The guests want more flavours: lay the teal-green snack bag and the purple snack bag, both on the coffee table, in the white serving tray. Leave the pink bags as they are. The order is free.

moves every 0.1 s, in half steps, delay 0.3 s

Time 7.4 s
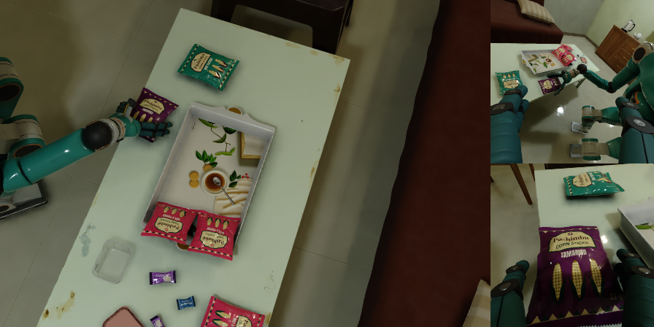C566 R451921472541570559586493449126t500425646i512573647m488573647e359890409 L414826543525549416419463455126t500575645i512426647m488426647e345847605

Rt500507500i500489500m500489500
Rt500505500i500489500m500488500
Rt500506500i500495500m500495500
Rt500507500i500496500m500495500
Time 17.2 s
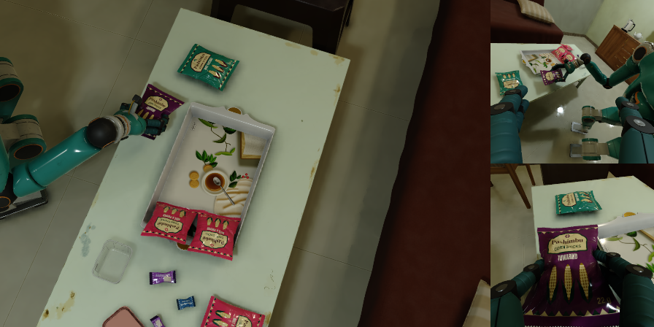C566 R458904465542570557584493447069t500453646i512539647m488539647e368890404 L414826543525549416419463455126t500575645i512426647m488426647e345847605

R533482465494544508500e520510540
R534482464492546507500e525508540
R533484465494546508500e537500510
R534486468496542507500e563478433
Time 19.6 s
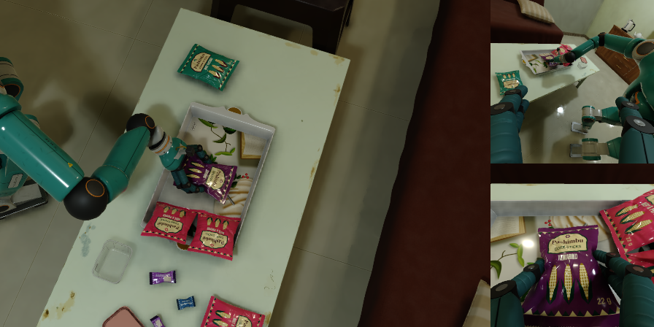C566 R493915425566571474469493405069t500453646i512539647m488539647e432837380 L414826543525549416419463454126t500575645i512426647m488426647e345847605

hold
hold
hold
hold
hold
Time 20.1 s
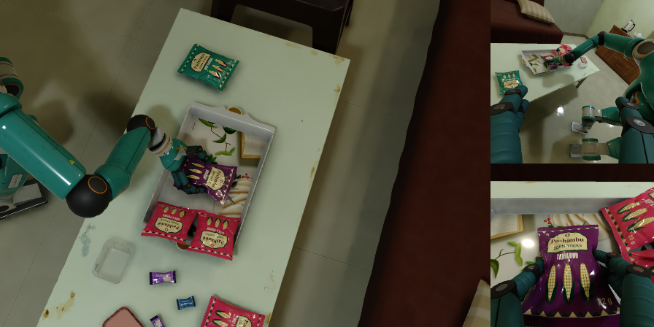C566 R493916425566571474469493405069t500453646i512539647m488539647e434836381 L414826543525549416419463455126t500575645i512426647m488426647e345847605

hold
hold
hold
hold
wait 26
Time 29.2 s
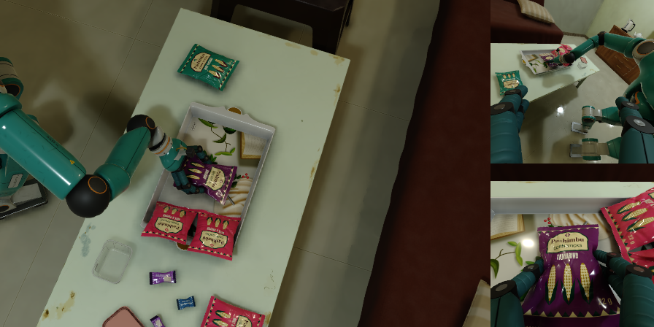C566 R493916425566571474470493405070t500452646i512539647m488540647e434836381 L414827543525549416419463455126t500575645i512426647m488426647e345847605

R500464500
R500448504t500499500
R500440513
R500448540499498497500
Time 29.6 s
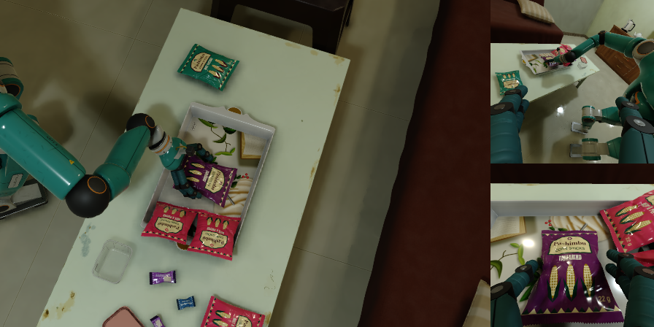C566 R493913425566571474470493405103t500439645i512560647m488559647e434834380 L414827543525549416419463455126t500575645i512426647m488426647e345847605

R499460572
R498478600499496497500
R499490616498496495500
R500498623498496495500e530558599
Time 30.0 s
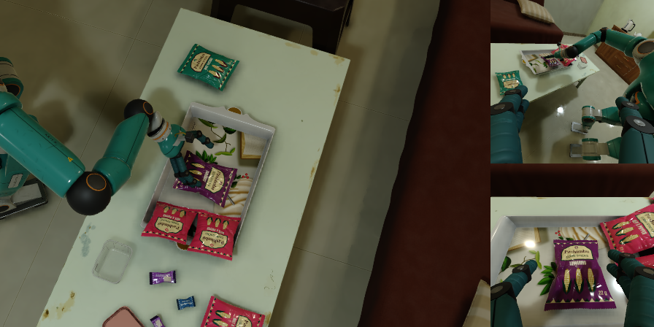C566 R493903429566570474470493405105t500438645i512561647m488560646e435830380 L414826543525549416419463454126t500575645i512426647m488426647e345847605

R498500627500496496500e538530609
R496500626500496496500e544500617
R496500626497496496500e542480625
R499502625497496496500e534470632
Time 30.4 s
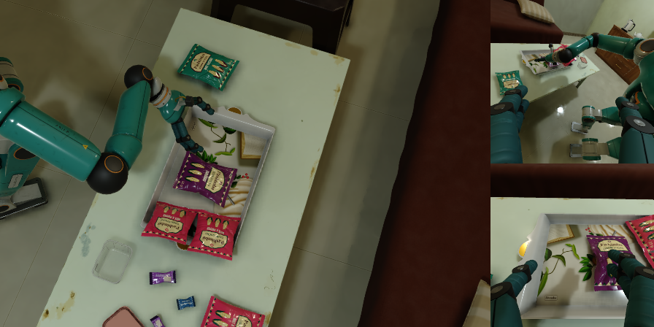C566 R493900456569568476473493404105t500438645i512561646m488561646e441841397 L414826543525549416419463454126t500575645i512426647m488426647e345847604

R497508624500494496500e523466635
R498514623500494496500e508470634
R498518618499496497500e492480631
R497522606e478498614
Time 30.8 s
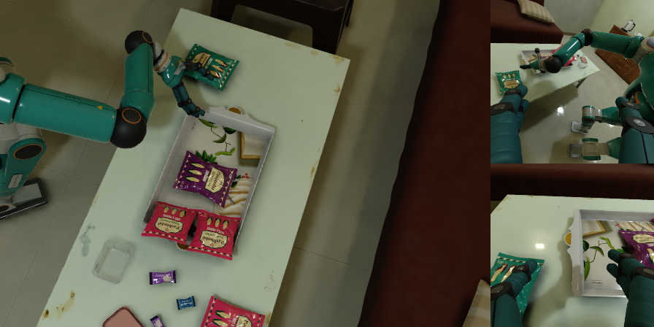C566 R493900480571566476475493404105t500438645i512561646m488561646e450839424 L414826543525549416419463454126t500575645i512426647m488426647e345847605

R497526589500498500500
R498522562
R500516540e482506540
R502508519e492498521
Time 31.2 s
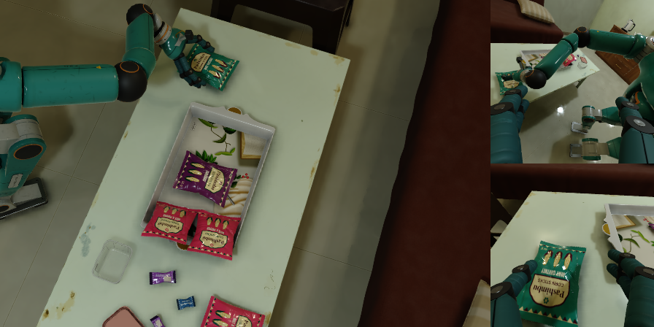C566 R493904506574564478477493403105t500438645i512561647m488561646e449835452 L414827543525549416419463454126t500575645i512426647m488426647e345847604

R500502504e499496506
hold
hold
R503514499500502500500t500497500i500503500m500503500
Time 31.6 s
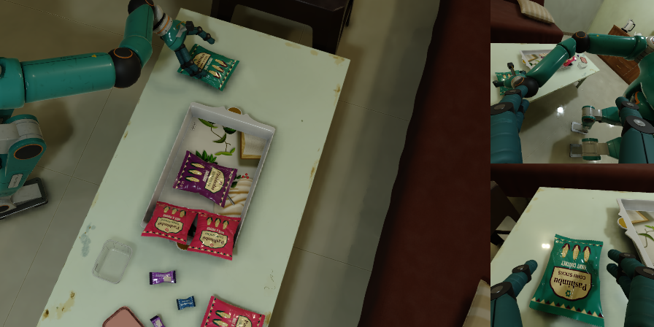C566 R493907516574564478478493403105t500438645i512561647m488561646e445837462 L414826543525549416419463455126t500575645i512426647m488426647e345847605

R505528498500504500500t500488500i500512500m500511500
R505542498500504500500t500488500i500513500m500513500e484518519
R504548497e482516522
R501540498t500497500e485514517
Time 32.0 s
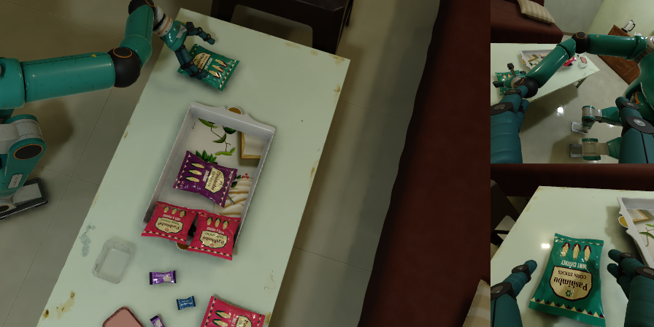C566 R494909516574564478477493403109t500436645i512563647m488563646e444837462 L414826543525549416419463454126t500575645i512426647m488426647e345847605

R500528500
R500520500
R499514502
hold
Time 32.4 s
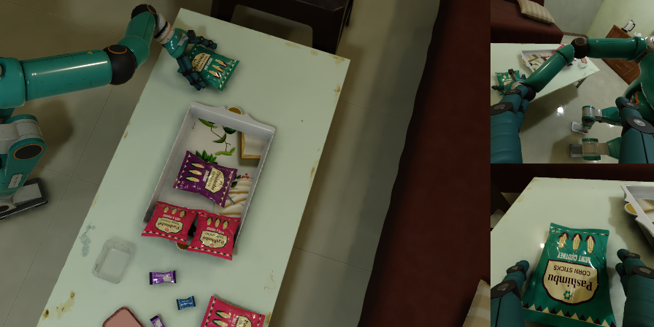C566 R494918515574564477475493403126t500425645i512574646m488574646e441841466 L414826543525549416419463454126t500575645i512426647m488426647e345847604

hold
hold
R498502499t500508500i500491500m500490501
R499498497t500512500i500488500m500487501
Rt500512500i500489500m500487501
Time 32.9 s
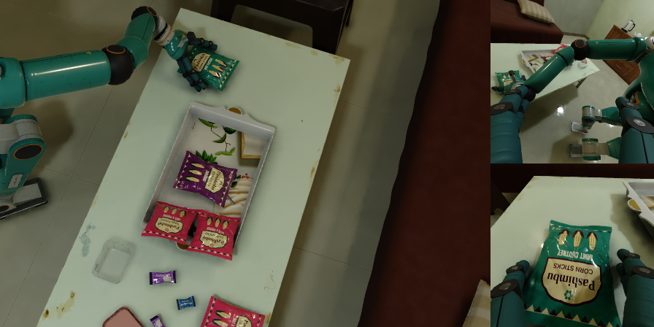C566 R494919515574563477475494403126t500425646i512574646m488575646e440842467 L414826543525549416419463454126t500575645i512426647m488426647e345847604

Rt500510500i500489500m500488500
R499500502t500507500i500489500m500488500
Rt500506500i500490500m500488500
Rt500506500i500496500m500495500
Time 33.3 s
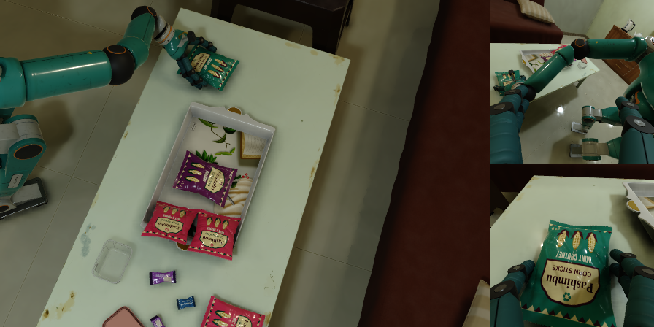C566 R494919515574564477476493403111t500435646i512563647m488565647e440842467 L414827543525549416419463455126t500575645i512426647m488426647e345847604

Rt500506500i500496500m500494500
Rt500498500i500498500m500497500
Rt500500501i500494500m500493501
Rt500505501i500491500m500490501
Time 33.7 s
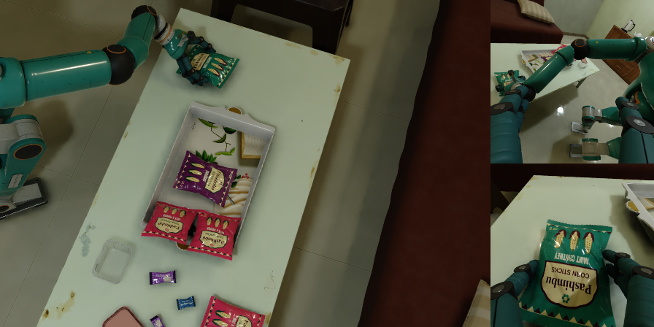C566 R494919515574564477476493403094t500443646i512553647m488556646e440842467 L414826543525549416419463455126t500575645i512426647m488426647e345847604

R500500500t500509501i500490500m500489501
R500490500t500508500i500492500m500489500
R501476498t500507500i500493500m500490500
R503460495t500505499
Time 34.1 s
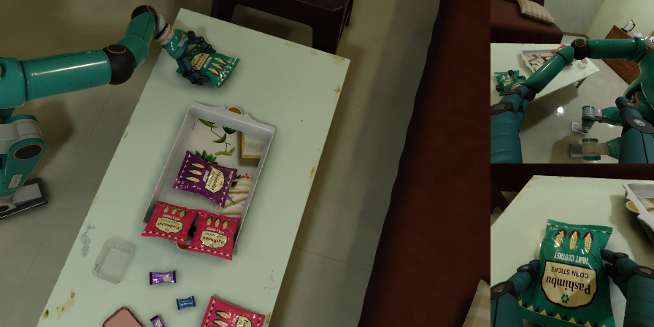C566 R494919515573564477476493403088t500445646i512548647m488552646e440842467 L414826543525549416419463455126t500575645i512426647m488426647e345847604

R504450488i500495500
R505452478m500497500
R507458470
R507470470i500497500
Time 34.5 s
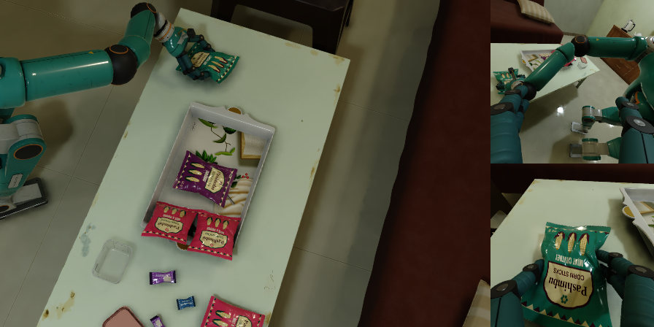C566 R494914515573564477476493403072t500453646i512541647m488542647e442838465 L414827543525549416419463455126t500575645i512426647m488426647e345847604

R505482478t500501500
R504492488
hold
R500500500
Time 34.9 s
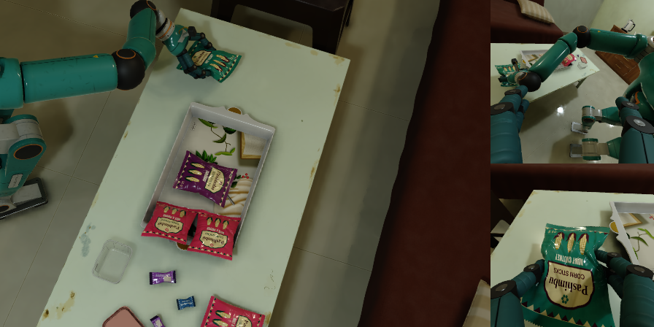C566 R495906510574564477476493403069t500454646i512540647m488540647e448832458 L414826543525549416419463455126t500575645i512426647m488426647e345847604

hold
hold
Rt500500499
R500500500
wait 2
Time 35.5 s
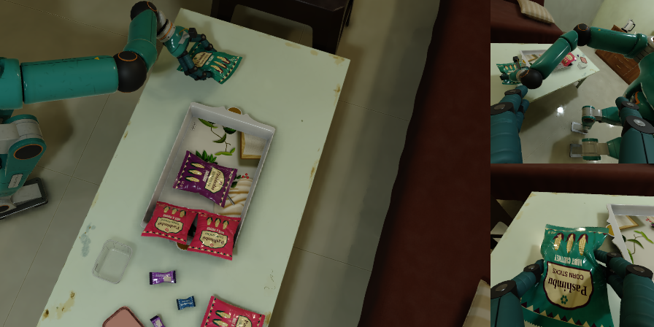C566 R496904508573564477476493403069t500453646i512539647m488540647e449831456 L414827543525549416419463455126t500575645i512426647m488426647e345847604

Rt500501501
hold
hold
hold
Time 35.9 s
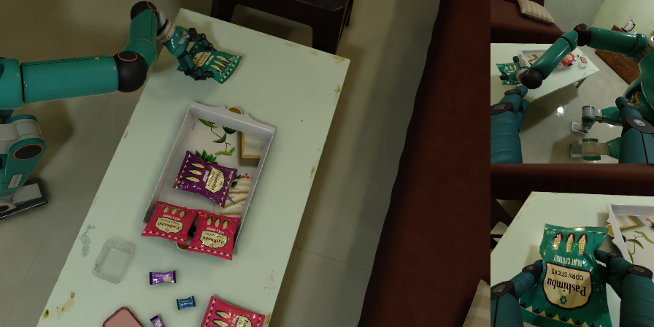C566 R496904508573564477476493403070t500452645i512539647m488540647e449831456 L414826543525549416419463455126t500575645i512426647m488426647e345847604

hold
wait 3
R503494486
R507488470500498500500
R512482446501494503500
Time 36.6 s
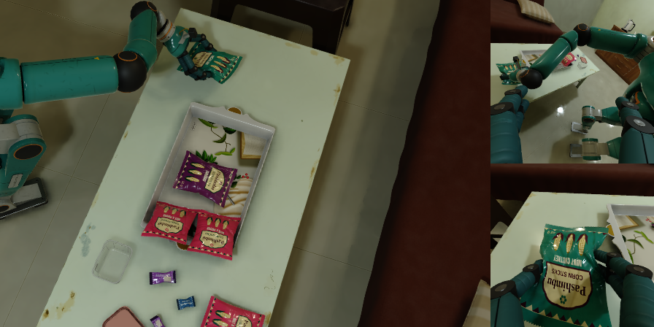C566 R496904508573564477476493403070t500452646i512539647m488540647e449831456 L414827543525549416419463455126t500575645i512426647m488426647e345847604

R518480426501492503500
R521482410501492503500
R521490401500494504500
R522496399500494504500
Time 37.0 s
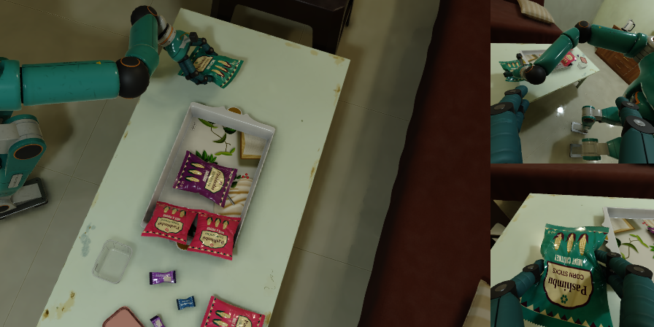C566 R496902503574564478477493403070t500452646i512539647m488540647e452828449 L414827543525549416419463455126t500575645i512426647m488426647e345847604

R522500399501492503500
R521504398501492503500e494470407
R521506401501492503500e489470416
R520516407
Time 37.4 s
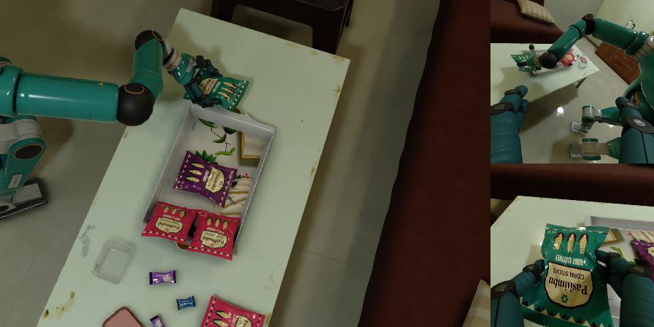C566 R501899481573566483483493402070t500452646i512539647m488540647e455822427 L414826543525549416419463455126t500575645i512426647m488426647e345847604

R519530413499496502500
R514546438499498502500
R509556460
R505552482
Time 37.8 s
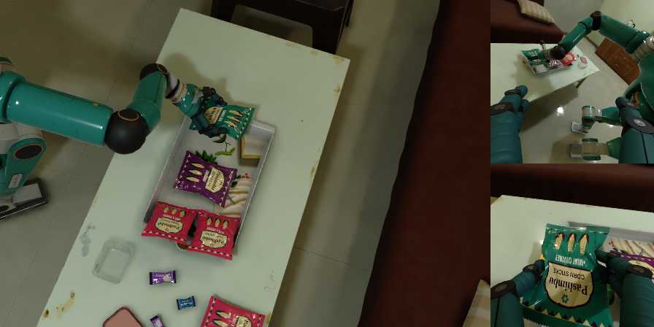C566 R506901460573567487489493401070t500452646i512539647m488540647e452817409 L414827543525549416419463455126t500575645i512426647m488426647e345847605

R502540492
R500528500
R500520500
hold
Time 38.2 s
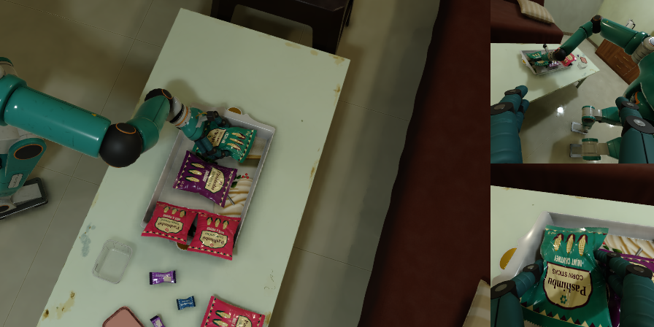C566 R508910450572568488490493401070t500452646i512539647m488540647e450821404 L414827543525549416419463455126t500575645i512426647m488426647e346847605

R500502500
hold
hold
hold
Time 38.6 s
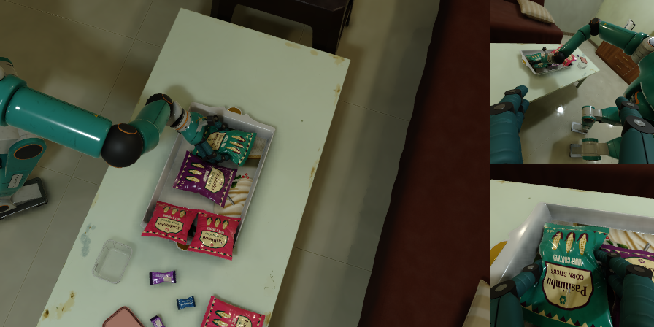C566 R508916449572568488490493401070t500452646i512539647m488540647e450824406 L414826543525549416419463455126t500575645i512426647m488426647e346847605

hold
hold
hold
hold
hold
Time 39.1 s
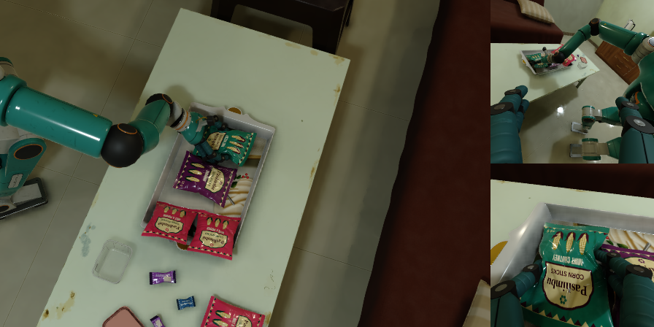C566 R508916449572568488490493401070t500452646i512539647m488540647e450824406 L414827543525549416419463454126t500575645i512426647m488426647e345847605

Ri500499500
R500498500t500497500i500505500m500506500
R500496500t500490500i500515500m500515500
R500492500t500486500i500520500m500520500
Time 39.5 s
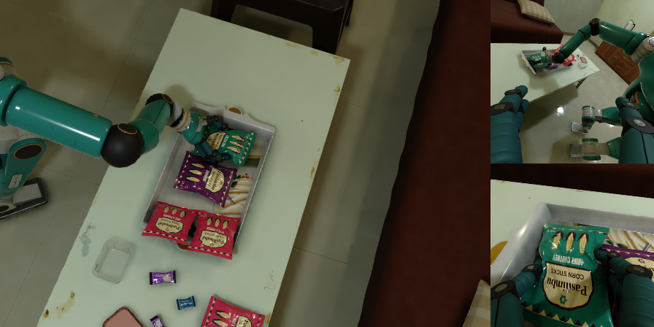C566 R508916449572568488490493401070t500452646i512539647m488539647e450824406 L414827543525549416419463454126t500575645i512426647m488426647e345847605

R500480500t500488499i500517499m500516499
R500462500t500494499i500509499m500509499e501470489
R498438504t500498500e499456484
R494420504e497446479
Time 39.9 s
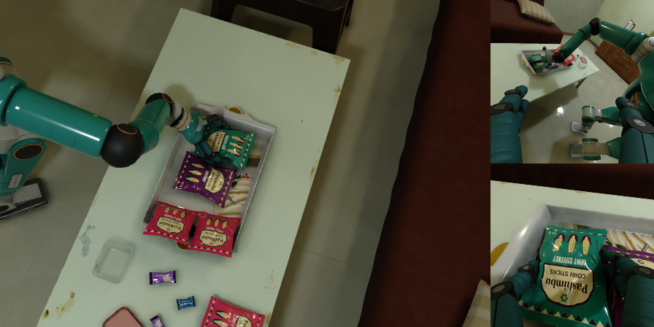C566 R508915449572568488490493401092t500443646i512553647m488552647e450823405 L414827543525549416419463455126t500575645i512426647m488426647e345847605

R484414514
R475416523
R468420531
R464430531
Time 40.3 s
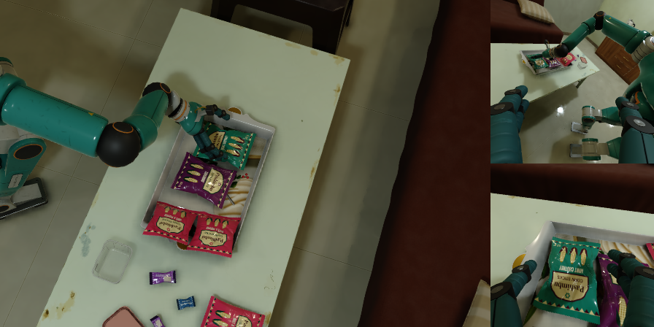C566 R507902450572568488490493401107t500437646i512561647m488561646e450815402 L414826543525549416419463455126t500575645i512426647m488426647e345847604

R468448527
R479466519500500500500
R491482509
hold
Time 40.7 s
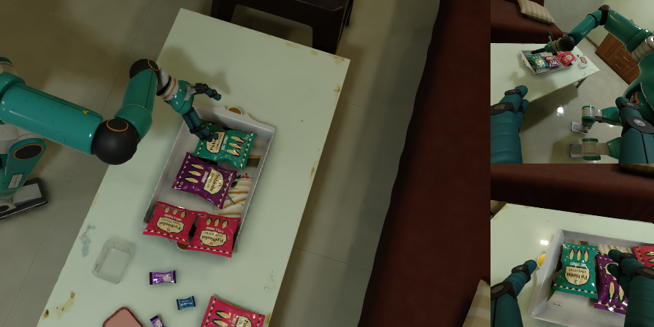C566 R500885456572568488490493401107t500437646i512561647m488561646e450807400 L414826543524549416419463455126t500575645i512426647m488426647e346847605

hold
hold
hold
hold
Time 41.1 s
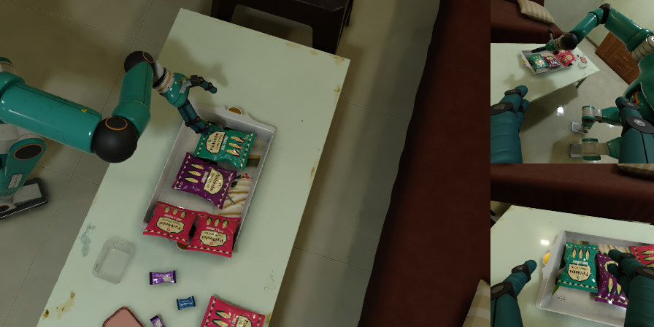C566 R498881458572568488490493401107t500437646i512561647m488561646e450806400 L414826543525549416419463455126t500575645i512426647m488426647e345847605

hold
hold
hold
hold
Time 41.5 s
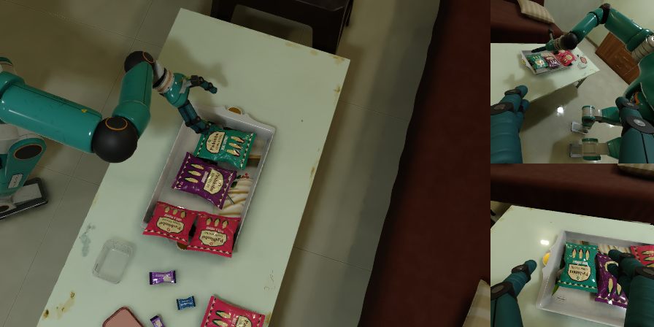C566 R498881458572568488490493401107t500437646i512561647m488561646e450806400 L414827543525549416419463455126t500575645i512426647m488426647e345847605

hold
hold
hold
hold
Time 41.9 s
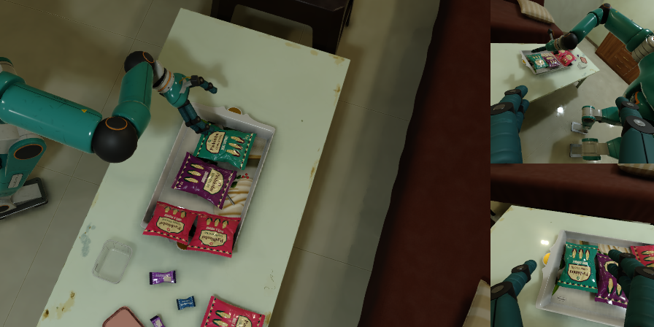C566 R498881458572568488490493401107t500437646i512561647m488561646e450806400 L414827543525549416419463455126t500575645i512426647m488426647e345847605

done
